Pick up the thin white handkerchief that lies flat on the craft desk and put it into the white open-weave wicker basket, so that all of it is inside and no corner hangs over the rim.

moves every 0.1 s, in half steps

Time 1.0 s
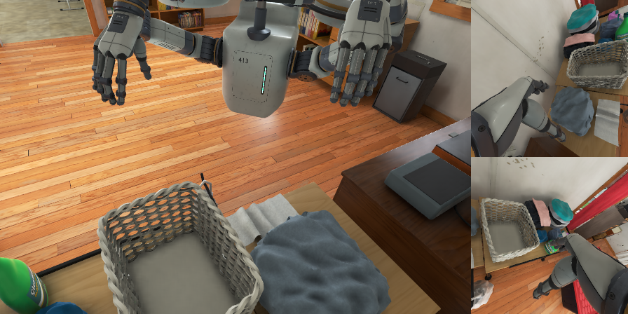C542 R447574385500600501472501404096t515488623i521606624m504606625r487607622l472604602e430564458 L549557370501600500528500596096t515512623i521394624m504394625r487393622l472396602e594553427

Rt500501500i500499500m500499500r500499500l500499500
R510510500t500512501i500488501m500488500r500488500l500491505 L513500496
R526528500500502500500t500512501i500486501l500492504 L533500490
R546548498500504498500t500514501i500487500m500488500r500489500 L545502488
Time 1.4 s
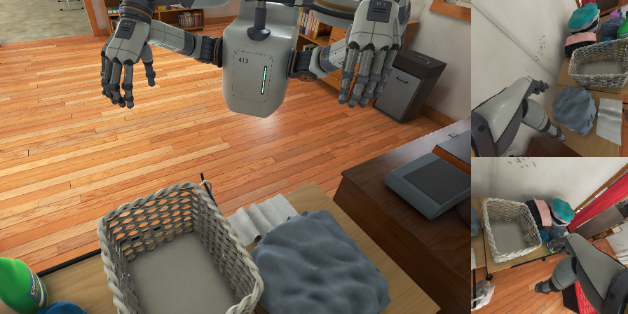C542 R451578384500600501471501404080t515499624i521593625m504595625r487596622l472596607e430565458 L554557368501600500528500596096t515512623i521394624m504394625r487393622l472396602e595553428

R562562497499506496500t500513500i500488500m500488500r500488500l501489503 L543502489
R573572498497506496500t500512500i500488500m500488500r500488500l500487502 L531500491
R577576499497508496500t500511500i500490500m500488500r500488500l500489501
R577576499499510496500t500504500i500495500m500495500r500495500 L502500500
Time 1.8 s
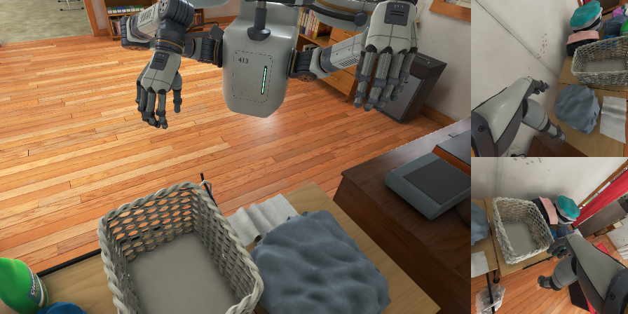C542 R467593384502600499466500406052t515513625i521579625m504581625r488581622l473580610e430570455 L559557367500600500528500596096t515512623i521394624m504394625r487393622l472396602e597555428

R579580499499510496500t500503500i500497500m500495500r500495500
R579578497497510494500t500498500i500499500m500499500
R577578499497510494500t500507499i500495499m500497499
R577578499497512494500t500501500i500499500m500499500
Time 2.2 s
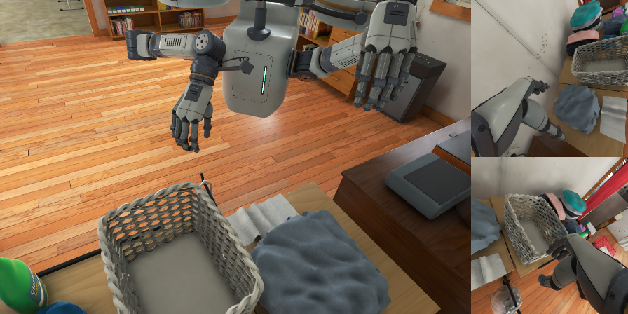C542 R484610384506600497459500409045t515517624i521575625m504578625r488578622l473580609e435575447 L559557367501600500528500596096t515512623i521394624m504394625r487393622l472396602e597555428

R579576499497512494500t500509499i500496500m500497500
R581580498497512494500t500499500i500502500m500500501
R577578499497510494500i500502500
R577578499499510494500m500501500
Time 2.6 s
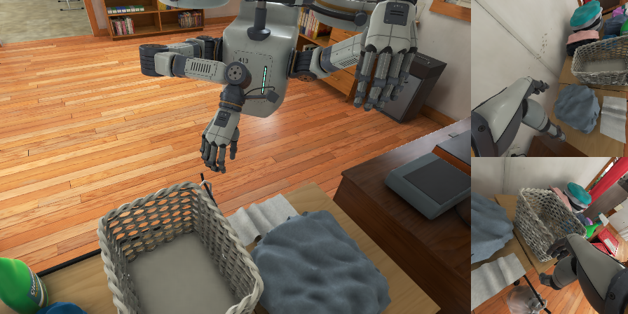C542 R501627383509599494451500413045t515517624i521577625m504577626r488578622l473580609e445581439 L559557367501600500528500596096t515512623i521394624m504394625r487393622l472396602e597555428

R577578497499510494500
R573580498497510496500
R571586500497510496500
R563590499497508496500e562566483 Le500500500
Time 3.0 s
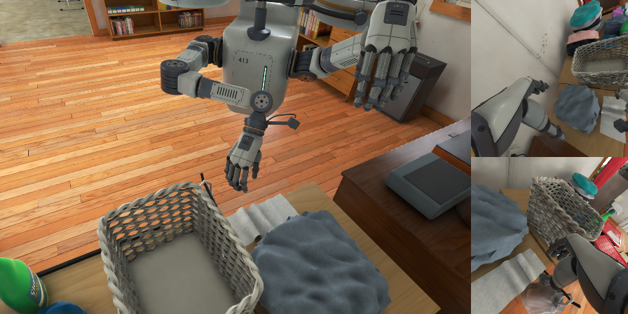C542 R517645383511599493445500417046t515517624i521577625m504578625r488578622l473580609e460590432 L559557367501600500528500596096t515512623i521394624m504394625r487393622l472396602e597555428

R557594498497508496500e557582490
R544594498e547588500
R532588499498502498500e534578508
R520578499e524566512
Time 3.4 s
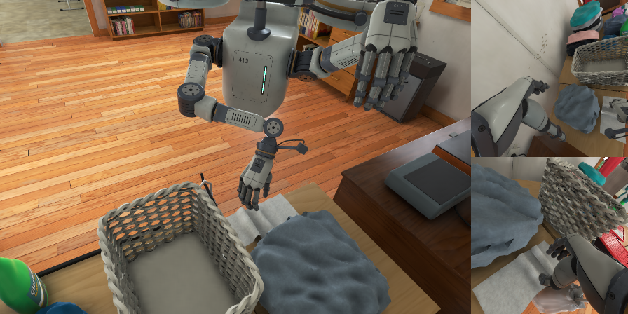C542 R526665383513599491442500418046t515517624i521577625m504578625r488578622l473580609e470607432 L559557367501600500528500596096t515512623i521394624m504394625r487393622l472396602e597555428

R510568500e516552511
R502542502e507528507
Re503512504
R500502500
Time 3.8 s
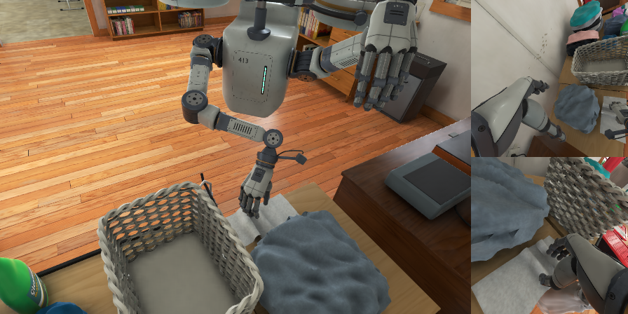C542 R527673383513599491442500418046t515517624i521577625m504578625r488578622l473580609e473615433 L559557367501600500528500596096t515512623i521394624m504394625r487393622l472396602e597555428

hold
hold
R500502500
R500506500
R502510500
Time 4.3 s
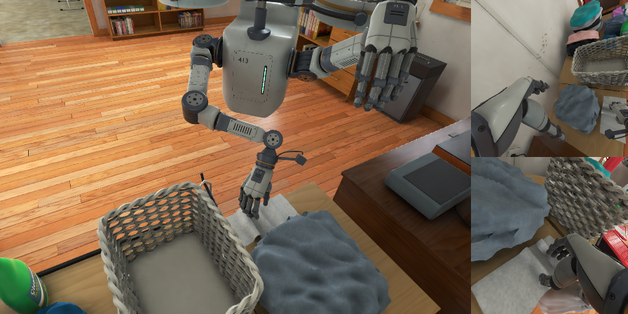C542 R527674383513599491442500418046t515517624i521577625m504578625r488578622l473580609e473615434 L559557367501600500528500596096t515512623i521394624m504394625r487393622l472396602e598555428

R502512500
R502512500
R502510500
R502510502
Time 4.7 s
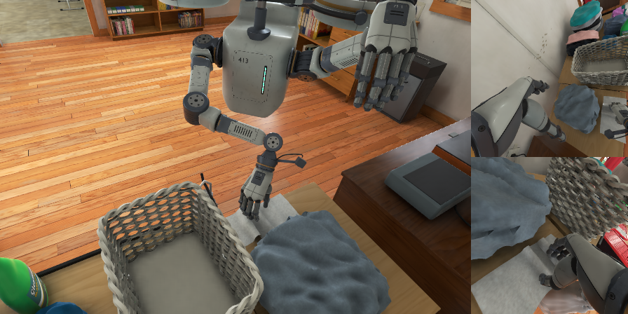C542 R527676383513599491442500418046t515517624i521577625m504578625r488578622l473580609e473616434 L559557367501600500528500596096t515512623i521394624m504394625r487393622l472396602e598555428

R502512502e505512503
R502512500e505516505
R502510500e505514505
R502510500e505512503
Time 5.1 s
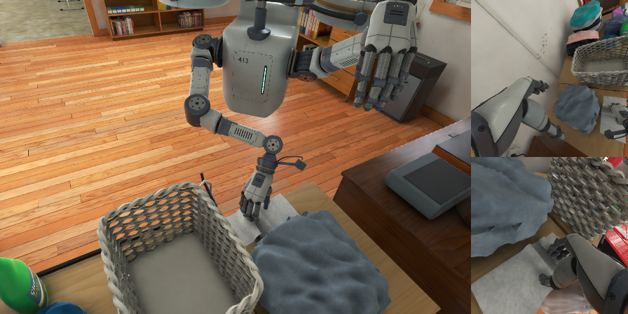C542 R528679383513599491442500418046t515517624i521577625m504578625r488578622l473580609e474619435 L559557367501600500528500596096t515512623i521394624m504394625r487393622l472396602e597555428

R502512500e505510503
R502512500e505510503
R500510502e503508504
R500512502
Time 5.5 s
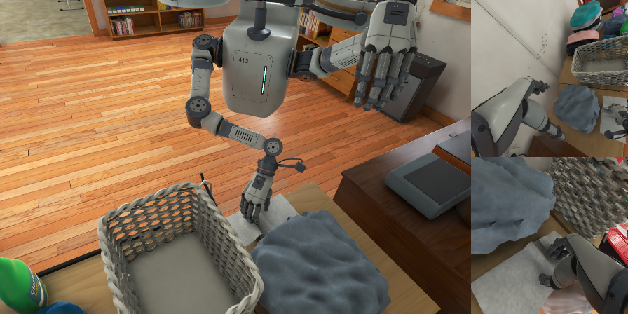C542 R528681383513599491442500418046t515517624i521577625m504578625r488578622l473580609e475621436 L559557367501600500528500596096t515512623i521394624m504394625r487393622l472396602e597555428

R500512500
R500512500
R500512500
R500498500
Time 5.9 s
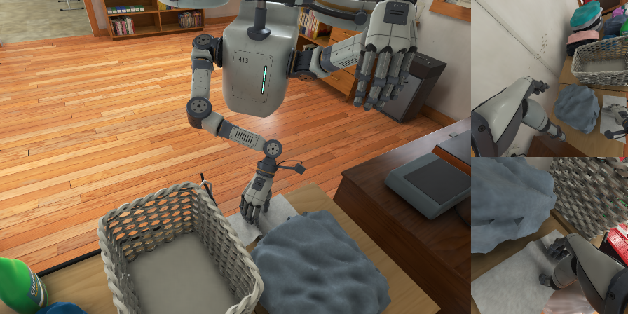C542 R528682383512599490442499418045t515517624i521577625m504576624r488577622l473580609e475622436 L559557367501600500528500596096t515512623i521394624m504394625r487393622l472396602e598555428

hold
R500500500
hold
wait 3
Rt500505500i500496500m500495500r500495500l500496500
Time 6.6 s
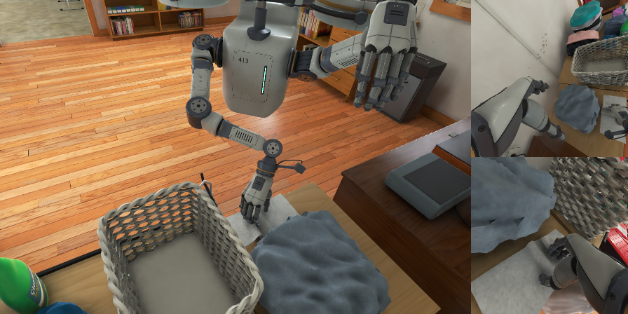C542 R528682383513599491442500418046t515517624i521577625m504577625r488577622l473580609e475621436 L559557367501600500528500596096t515512623i521394624m504394625r487393622l472396602e597555428

hold
Ri500495500m500495500r500495500
Rt500504500i500496500m500495500r500495500l500496500
Ri500496500m500495500r500495500
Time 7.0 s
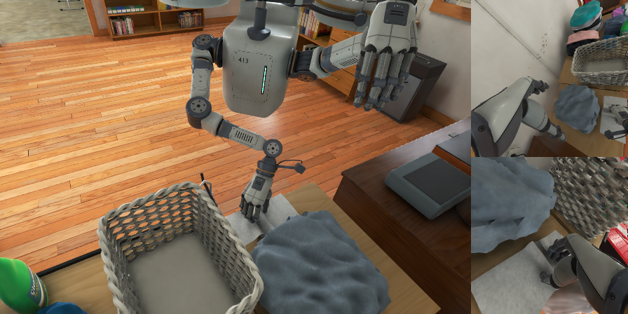C542 R528682383513599491442500418033t515522624i521571625m504570625r488570622l473574609e475621436 L559557367501600500528500596096t515512623i521394624m504394625r487393622l472396602e597555428

Rt500503500i500496500m500495500r500495500l500496500
Rt500503500i500496500m500495500r500495500l500496500
Rt500503500i500496500m500495500r500495500l500496500
Rt500504500i500496500m500495500r500495500l500495500
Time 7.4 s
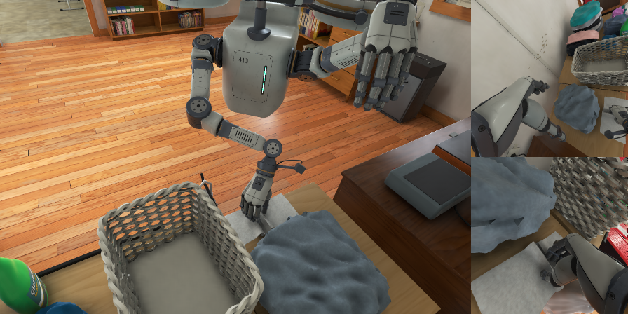C542 R528682383513599491442500418024t515526624i521566625m504564625r488564622l473570610e475621436 L559557367501600500528500596096t515512623i521394624m504394625r487393622l472396602e597555428

Rt500504500i500496500m500495500r500495500l500495500
Rt500504500i500496500m500495500r500495500l500495500
Rt500504500i500496500m500495500r500495500l500494500
Rt500504500i500496500m500495500r500495500l500494500
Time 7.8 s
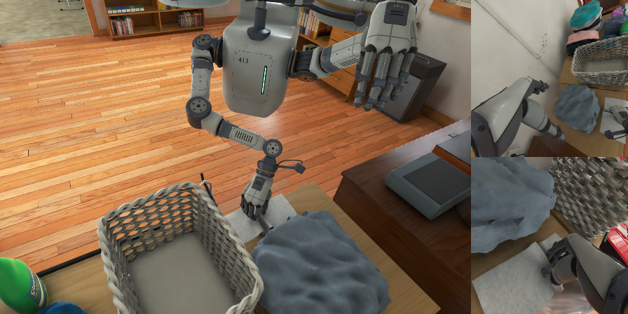C542 R528682383513599491442500418014t515530624i521561625m504558625r488558622l472563610e475621436 L559557367501600500528500596096t515512623i521394624m504394625r487393622l472396602e597555428

Rt500504500i500496500m500495500r500495500l500494500
Rt500504500i500495500m500495500r500494500l500494500
Rt499504500i500495500m500495500r500494500l500494500
Rt499504500i500495500m500495500r500494500l500494500
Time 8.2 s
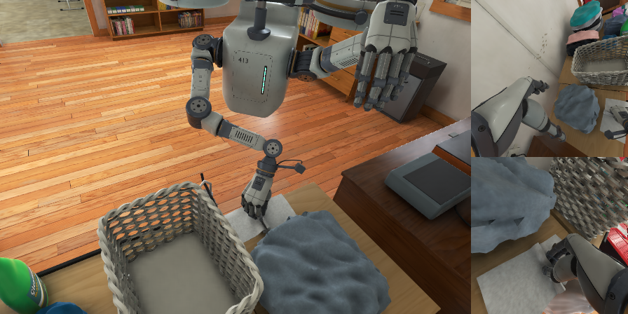C542 R528682383513599491442500418003t515535624i521555625m504551625r488551622l472555610e475621436 L559557367501600500528500596096t515512623i521394624m504394625r487393622l472396602e597555428

Rt500505500i500495500m500495500r500495500l500494500
Rt500505500i500495500m500496500l501495499
Rt500506500i500494499
Rt500507500i500494499
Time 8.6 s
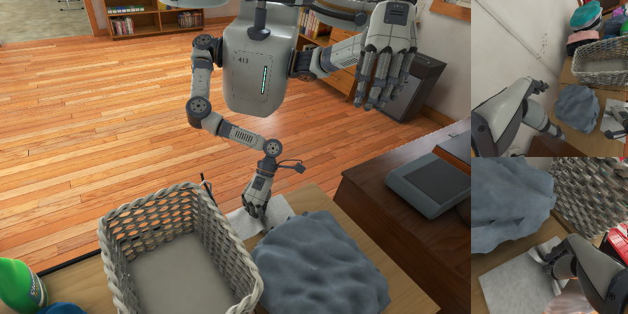C542 R528682383513599491442500418000t515537626i521551626m504549626r488547622l473549609e475621436 L559557367501600500528500596096t515512623i521394624m504394625r487393622l472396602e597555428

Rt501509497
Rt502522492i499488496m500493497
Rt503533484i498482492m501490495
R500494500t504537482i497481491m501489494
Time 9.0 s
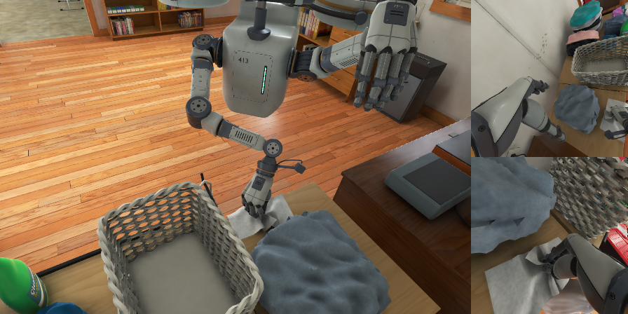C542 R528682383513599491442500418000t515538625i521550626m505548626r488547622l473549609e475621436 L559557367501600500528500596096t515512623i521394624m504394625r487393622l472396602e598555428

R500476500
R500456498
R498438498
R495426497502498502500
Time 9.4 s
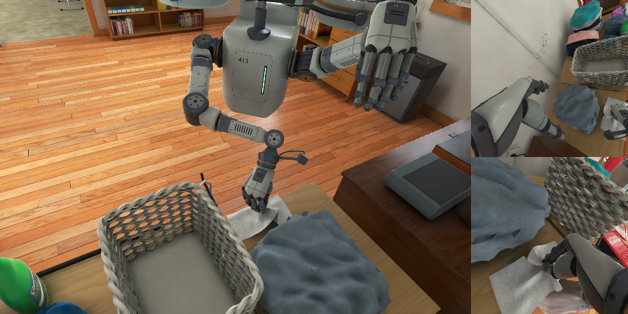C542 R528671383513599491442500418000t516538625i522550626m507548626r488547622l473549609e473617434 L559557367501600500528500596096t515512623i521394624m504394625r487393622l472396602e597555428

R495414493503496506500
R492406489506492509500e495436485
R490404488508488511500e494430487
R487402486508486511500e496418489
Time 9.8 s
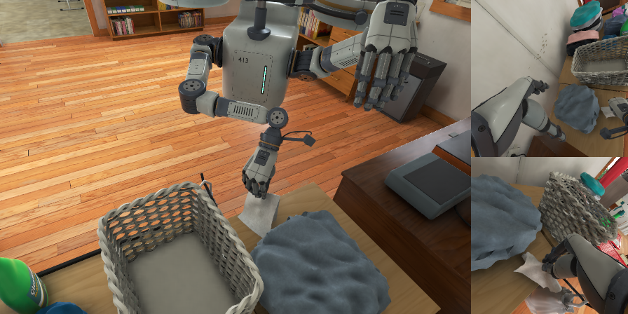C542 R525651380507600496448500414000t516538625i522550626m507548626r488547622l473549609e472604431 L559557367501600500528500596096t515512623i521394624m504394625r487393622l472396602e598555428

R487406484506488511500e501420492
R487412484506490511500e502426500
R490428490505492507500e501432504
R493452493503494504500
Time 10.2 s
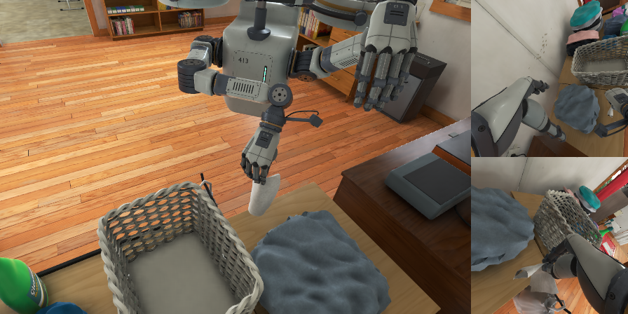C542 R523633378500600500454500411000t516538625i522550626m507548626r488547622l473549609e472588431 L559557367501600500528500596096t515512623i521394624m504394625r487393622l472396602e597555428

R495480497
hold
hold
hold
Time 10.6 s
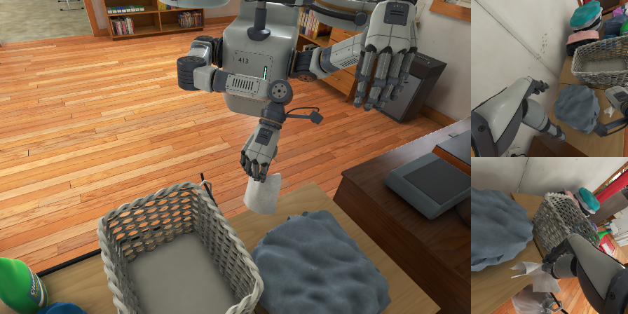C542 R522632377500600500455500411000t516538625i522550626m507548626r488547622l473549609e472586431 L559557367501600500528500596096t515512623i521394624m504394625r487393622l472396602e597555428

hold
hold
hold
R495470495498498502500
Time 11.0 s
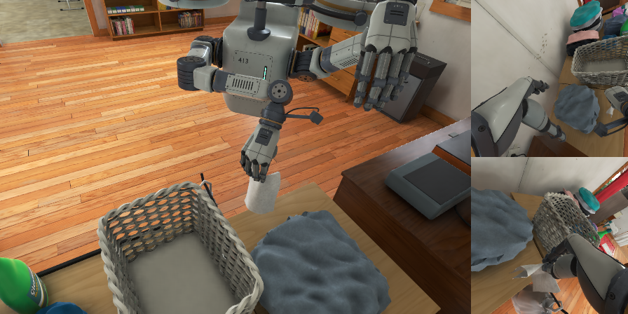C542 R522632377500600500455500411000t516538625i522550626m507548626r488547622l473549609e472586431 L559557367501600500528500596096t515512623i521394624m504394625r487393622l472396602e597555428

R490438492494496503500e495458507
R486410488489494504500e488436514
R483398487487492504500e487434518
R479394481485488505500e486432523
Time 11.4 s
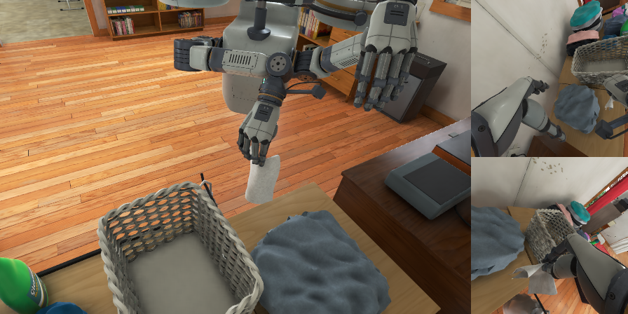C542 R519612374497600492460491409000t516538625i522550626m507548626r488547622l473549609e470574433 L559557367501600500528500596096t515512623i521394624m504394625r487393622l472396602e598555428

R476398476483488507500e484440525
R466402469479488508500
R457408461479486508500
R443422449479486508500
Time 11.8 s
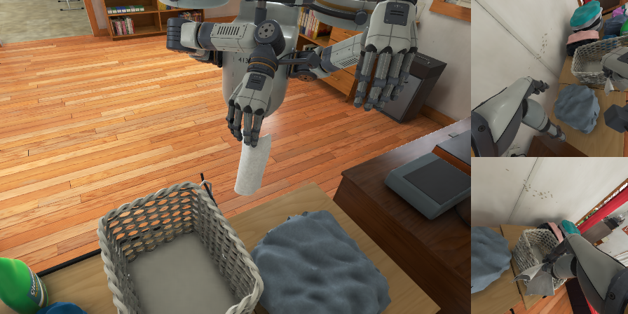C542 R510591366493597477470476408000t516538625i522550626m507548626r488547622l473549609e466564438 L559557367501600500528500596096t515512623i521394624m504394625r487393622l472396602e598555428

R435438440479486508500
R428458433479486508500
R423474430479488506500
R421488428481488505500
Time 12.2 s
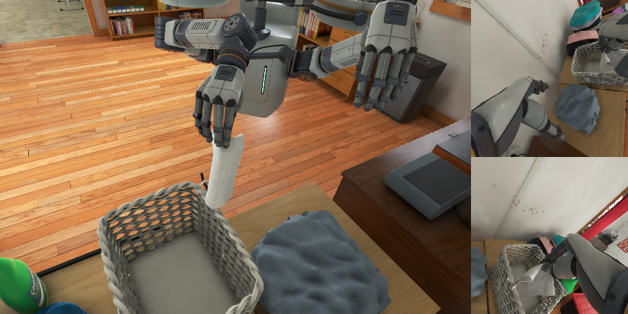C542 R494583351491592462481461410000t516538625i522550626m507548626r488546622l473549609e458564440 L559557367501600500528500596096t515512623i521394624m504394625r487393622l472396602e598555428

R418498425483490507500
R420512424487492504500
R424526426488492502500
R434550436496494501500
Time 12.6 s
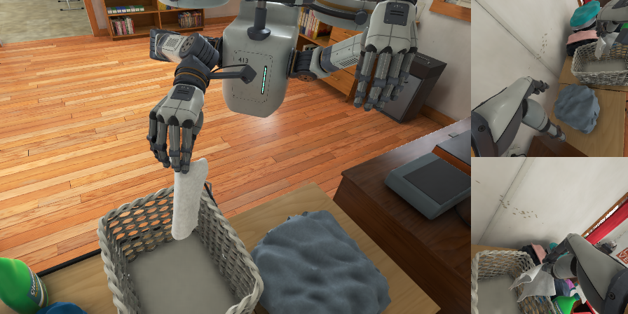C542 R477586335491588453488453413000t516538625i522550626m507548626r488546622l473549609e454570438 L559557367501600500528500596096t515512623i521394624m504394625r487393622l472396602e598555428

R446576448506496499500
R468596465510498496500
R486606480511498496500
R497612492511496496500
